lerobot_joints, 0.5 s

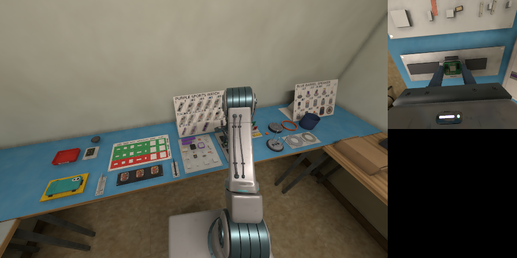R joints 9 52 -12 93 16 37 54, 593 -164 32, 0 0 -100, 99 12 0, 43. Torso joints 581. Base. Camera 5 140 772, 71 -9 -70, -13 -99 0
{"j1.pos": 8.6, "j2.pos": 51.8, "j3.pos": -12.0, "j4.pos": 92.8, "j5.pos": 15.7, "j6.pos": 36.8, "j7.pos": 54.4, "grip.pos": 39, "t1.pos": 581.4, "forward.pos": 0.0, "left.pos": 0.0, "turn_left.pos": 0.0}

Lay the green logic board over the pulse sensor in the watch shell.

{"j1.pos": 8.4, "j2.pos": 50.7, "j3.pos": -12.4, "j4.pos": 92.9, "j5.pos": 15.4, "j6.pos": 37.8, "j7.pos": 54.6, "grip.pos": 53, "t1.pos": 581.4, "forward.pos": -0.2, "left.pos": 0.0, "turn_left.pos": 0.0}
